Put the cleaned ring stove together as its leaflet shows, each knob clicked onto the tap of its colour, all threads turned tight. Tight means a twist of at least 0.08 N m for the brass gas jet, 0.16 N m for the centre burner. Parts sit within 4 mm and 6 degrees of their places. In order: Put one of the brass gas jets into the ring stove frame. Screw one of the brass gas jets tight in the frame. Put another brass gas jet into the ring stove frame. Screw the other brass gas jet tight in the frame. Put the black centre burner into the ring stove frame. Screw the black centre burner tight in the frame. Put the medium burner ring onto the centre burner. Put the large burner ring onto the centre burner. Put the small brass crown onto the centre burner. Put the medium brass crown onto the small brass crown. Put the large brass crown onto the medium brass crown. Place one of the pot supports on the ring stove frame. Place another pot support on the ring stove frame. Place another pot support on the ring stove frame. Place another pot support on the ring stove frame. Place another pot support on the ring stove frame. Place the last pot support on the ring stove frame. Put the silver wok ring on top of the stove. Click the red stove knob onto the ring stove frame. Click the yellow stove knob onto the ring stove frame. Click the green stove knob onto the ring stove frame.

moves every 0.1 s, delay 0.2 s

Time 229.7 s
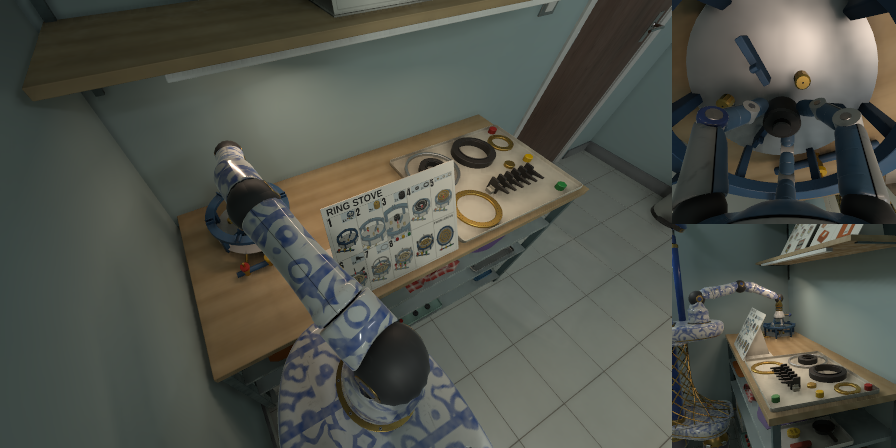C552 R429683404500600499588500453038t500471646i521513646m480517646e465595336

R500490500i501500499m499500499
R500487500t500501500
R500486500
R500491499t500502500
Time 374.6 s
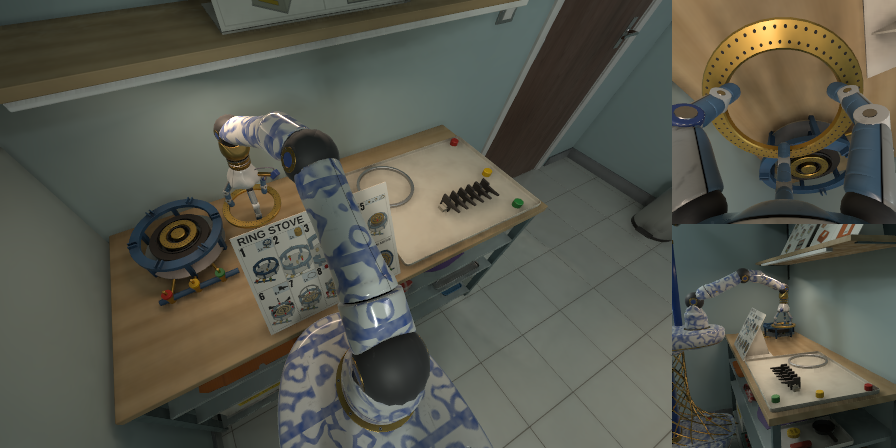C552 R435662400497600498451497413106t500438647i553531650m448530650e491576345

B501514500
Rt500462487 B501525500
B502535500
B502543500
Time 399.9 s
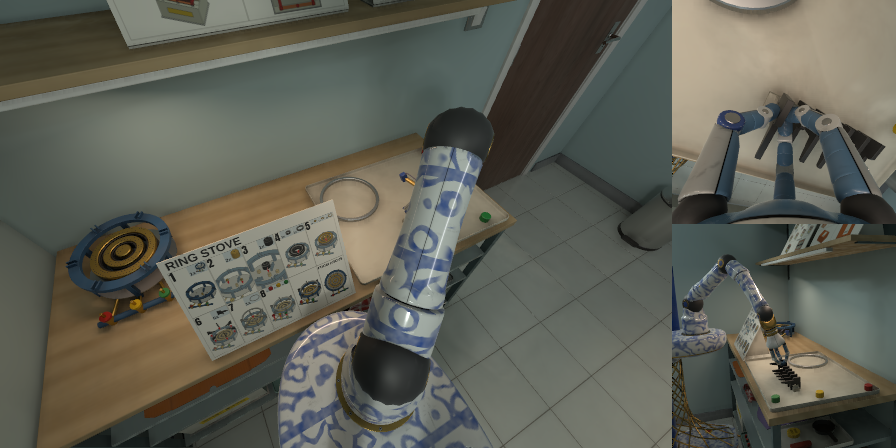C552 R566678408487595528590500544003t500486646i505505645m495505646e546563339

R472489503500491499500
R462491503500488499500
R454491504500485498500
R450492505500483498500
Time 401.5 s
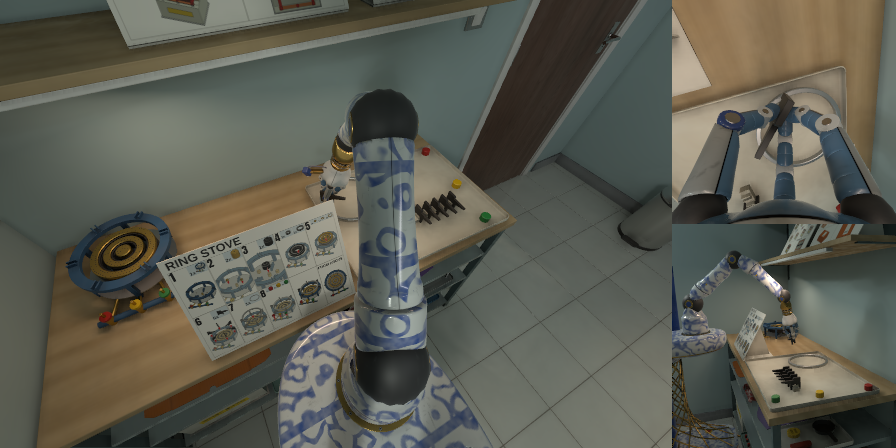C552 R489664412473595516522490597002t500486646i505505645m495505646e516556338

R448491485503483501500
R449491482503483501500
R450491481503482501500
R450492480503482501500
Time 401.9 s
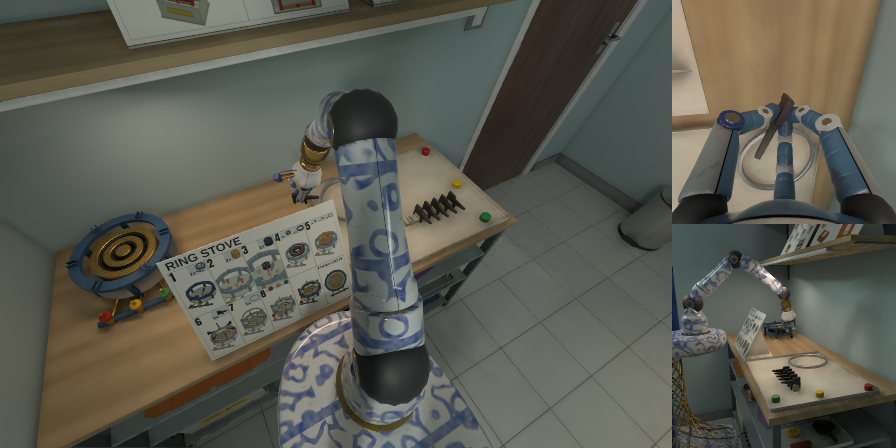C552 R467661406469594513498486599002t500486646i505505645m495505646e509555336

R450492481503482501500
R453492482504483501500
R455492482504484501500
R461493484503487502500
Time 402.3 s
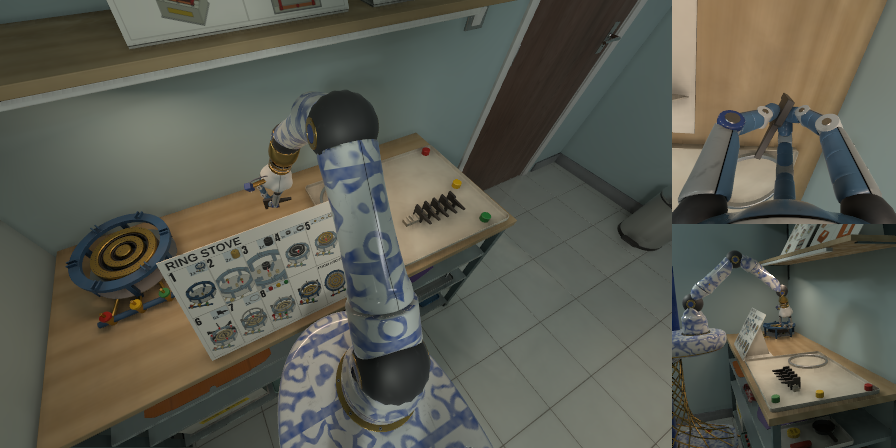C552 R446658398466593509473481594002t500486646i505505645m495505646e502555334

R468494487502489502500
R476496491502491501500
R482497493502494501500
R489497495501496501500
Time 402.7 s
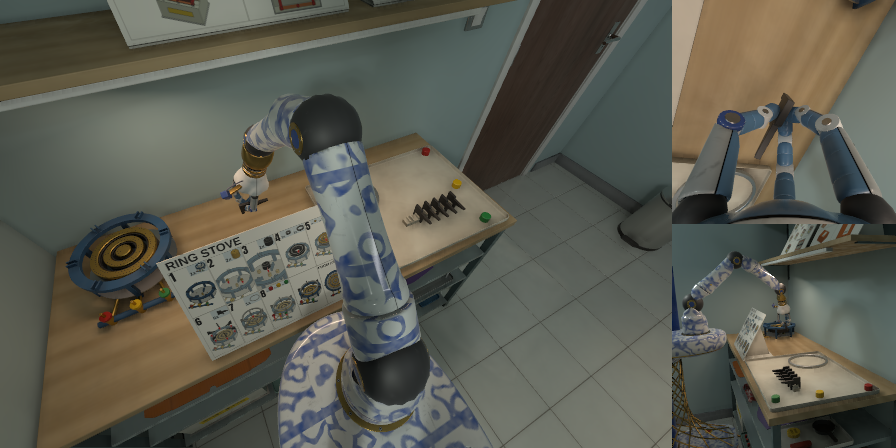C552 R432656392463593507458477588002t500486646i505505645m495505646e497556333

R496498498
R499499500
hold
hold
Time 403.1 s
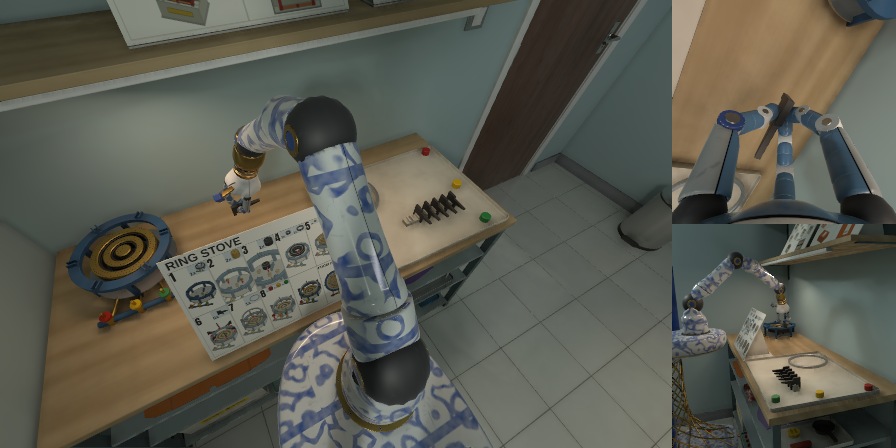C552 R429655391462592506455476586002t500486646i505505645m495505646e497556333

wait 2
B500503500
B501510500
B501518500
R499500499500500499500 B501525500
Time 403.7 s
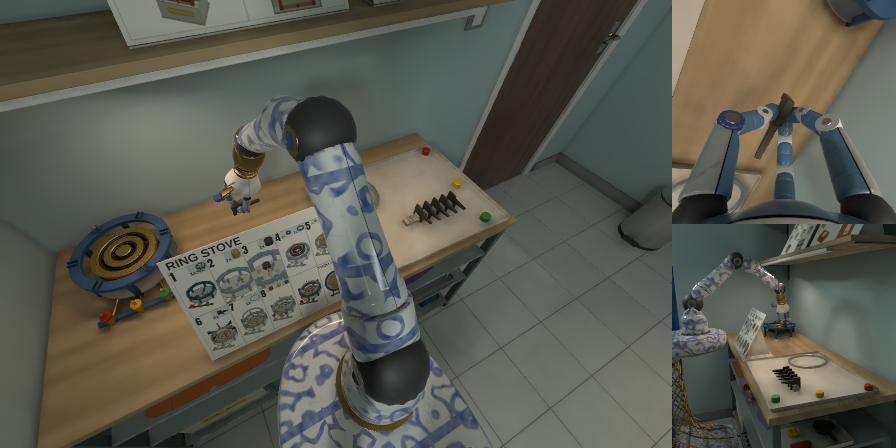C552 R429655391462592506455476586002t500486646i505505645m495505646e496556332

B501531500
R500499500 B502537500
B503543500
B503549500
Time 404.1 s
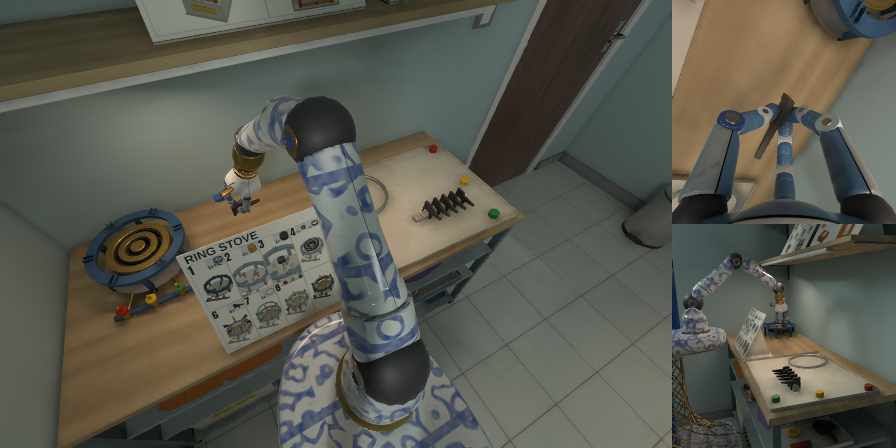C552 R429655391462592506455476586002t500486646i505505645m495505646e496556333

B503553500
B503555500
B503557500
B503559500
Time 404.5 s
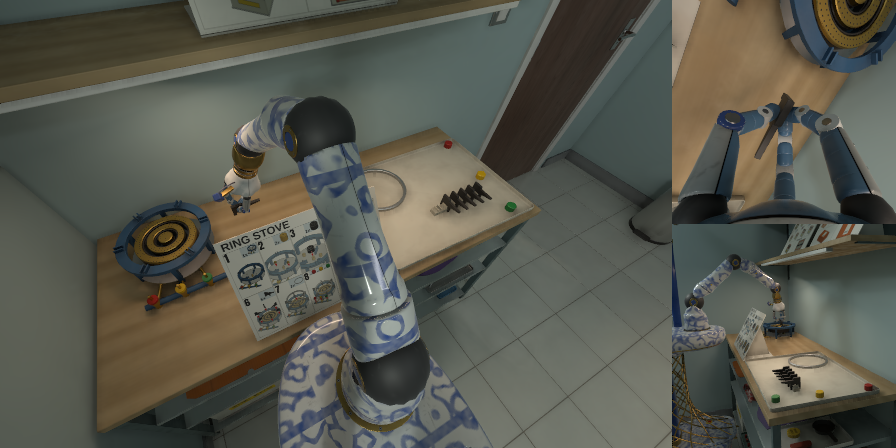C552 R429655391462592506455476586002t500486646i505505645m495505646e496556333

B503559500
B503558501
B503556500
B502553500
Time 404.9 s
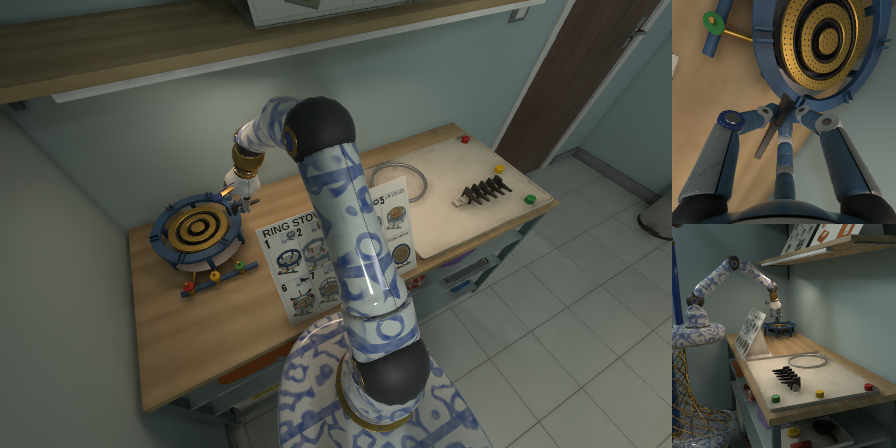C552 R429655391462592506455476586002t500486646i505505645m495505646e496556332

B502549500
B502545500
B502540500
B502534500
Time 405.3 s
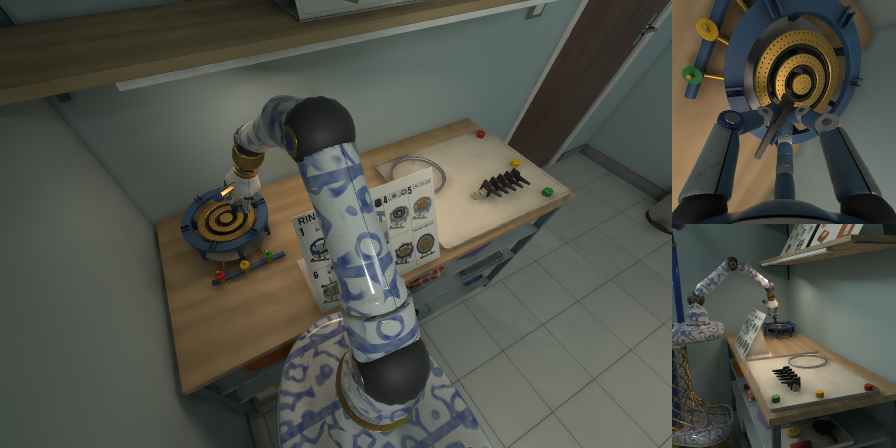C552 R429655391463593506455476586002t500486646i505505645m495505646e496556333

B502527500
B501519500
B500512500
hold
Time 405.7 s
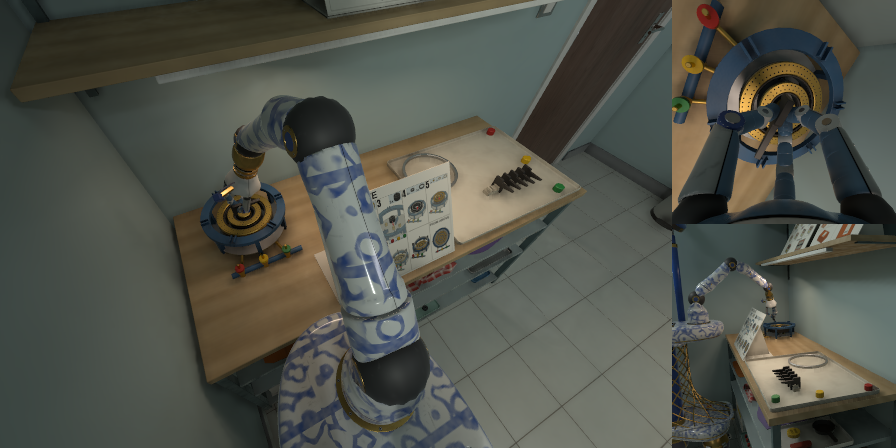C552 R429655391463593506455476586002t500486646i505505645m495505646e497556333

hold
hold
hold
hold
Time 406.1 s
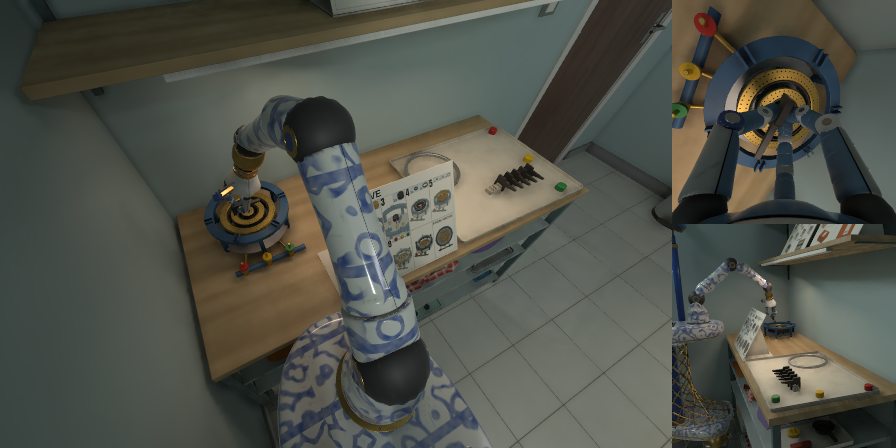C552 R429655391462592506455476586002t500486646i505505645m495505646e496556332

hold
R499499500
R491499499
R482498499
R473497499
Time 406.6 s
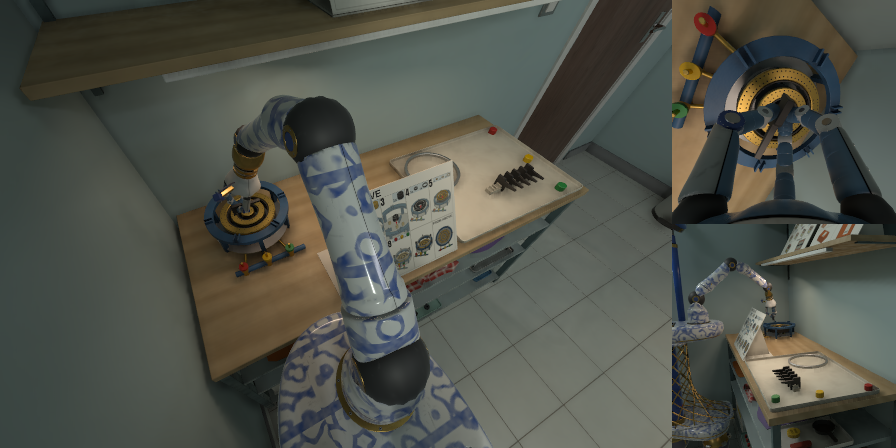C552 R429655391462592506455476586002t500486646i505505645m495505646e495556333

R467497499
R462497498
R460498498
R464501499
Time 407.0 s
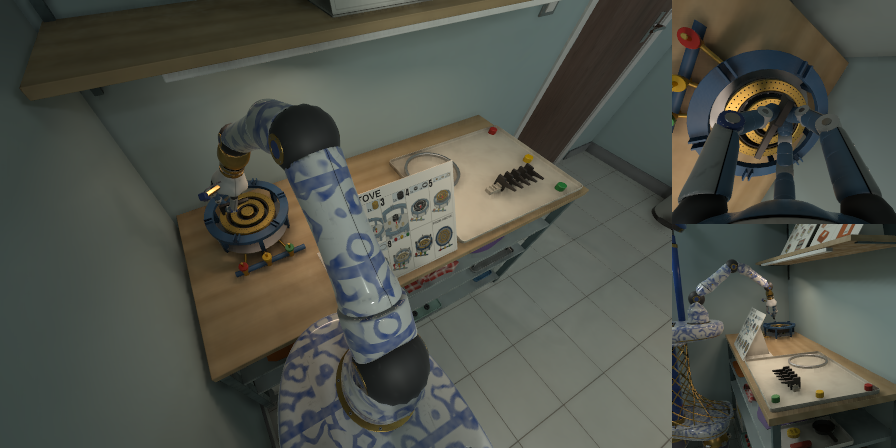C552 R417654391463593506455477586002t500486646i505505645m495505646e487561333

R471504499
R483508499
R493509499
R499507500
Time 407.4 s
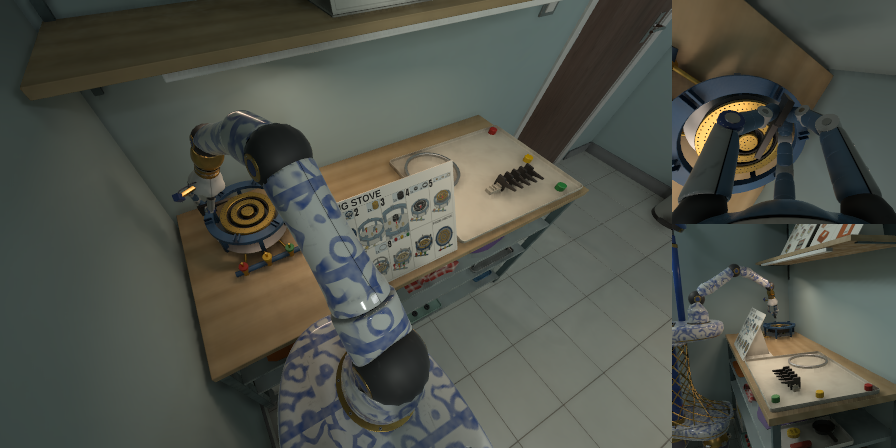C552 R403655390463593505455477586002t500486646i505505645m495505646e479568333

hold
hold
hold
R500500500
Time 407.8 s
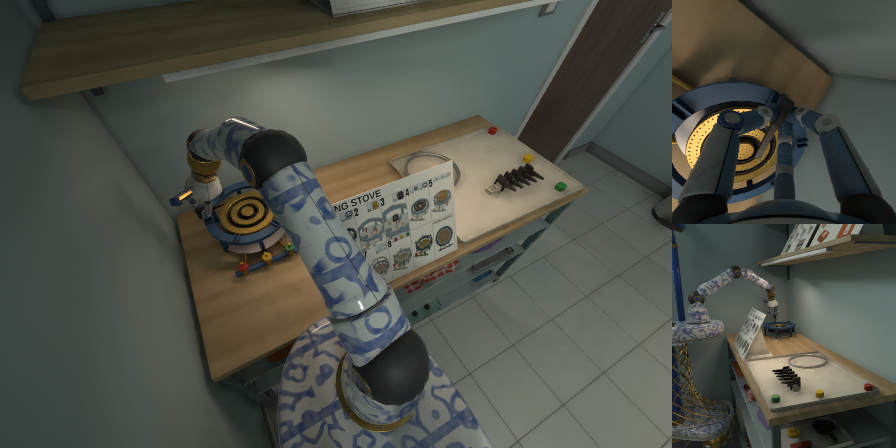C552 R402658390462592506455476586002t500486646i505505645m495505646e479569333

R499503500
R498504500499500499500
R498505500
R498505499
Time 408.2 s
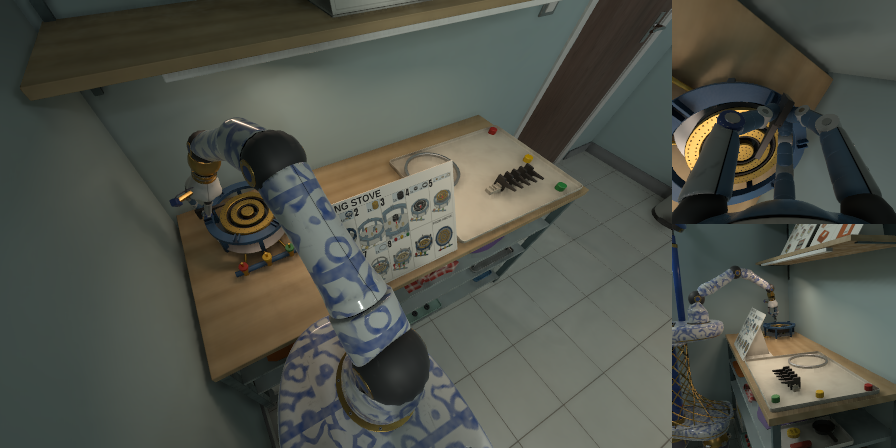C552 R402659390463593505455477586002t500486646i505505645m495505646e478570334

R499505499499500499500
R499504499
R498505500
R499505499
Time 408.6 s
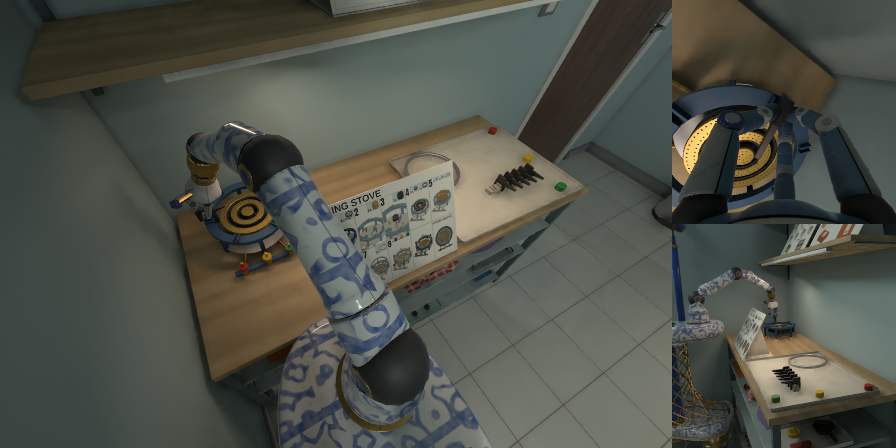C552 R401661390464593504454479586002t500486646i505505645m495505646e477572334

R500504499
R500502500
R500502500
R500502500
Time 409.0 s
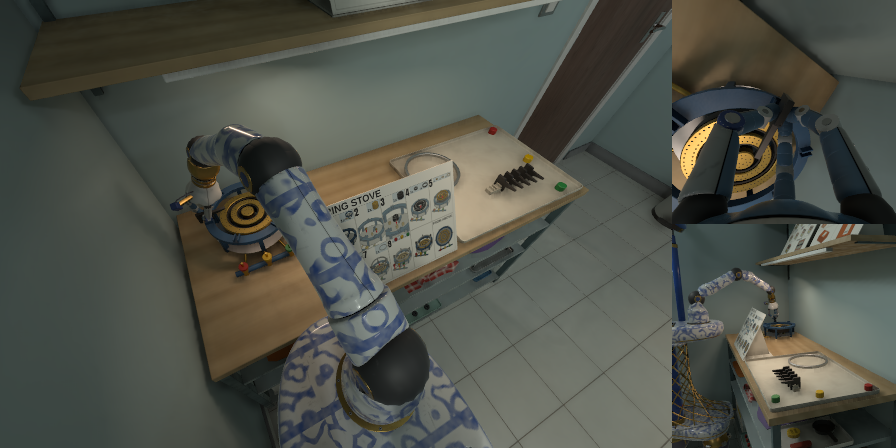C552 R401663390464593504454479586002t500486646i505505645m495505646e477573335

R500503500
R500503500
R500499500
R500499500m521486483
